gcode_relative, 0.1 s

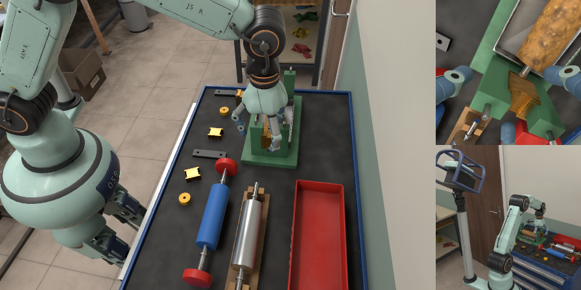R 559 -17 1052, 0 0 -100, 99 -17 0, 84, tips 0 -50 147, 43 25 146, -43 25 146. Base. Camera 542 -523 1572, -13 67 -74, 99 6 -12

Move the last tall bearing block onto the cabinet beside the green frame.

G91 G1 X0.0 Y0.0 Z0.0 A0.0 B0.0 C0.0 S81.4
M100 (index) -4.5 -2.6 0.0
M100 (middle) 4.4 -2.5 0.0
